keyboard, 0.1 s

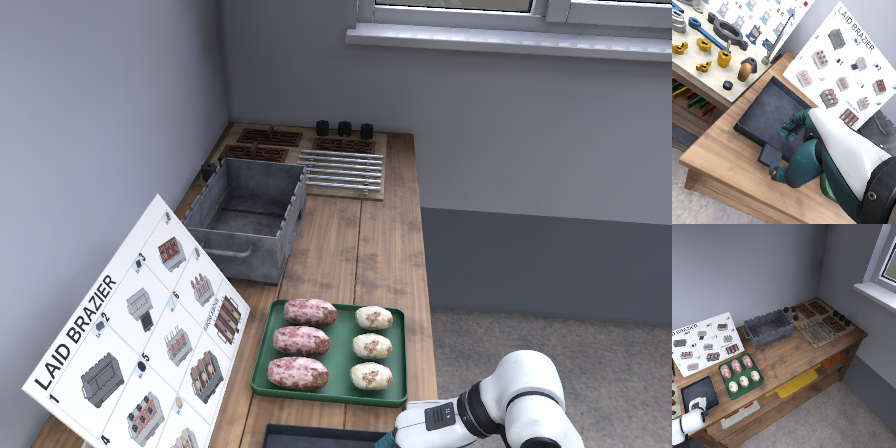R 128 704 410, -10 99 1, -99 -10 6, 46, tips 15 16 124, 24 78 126, 6 78 125, -10 40 66, -22 39 60. Base. Camera 1561, 2 57 82, 100 -3 0

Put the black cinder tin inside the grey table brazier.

> d1 f10 x1
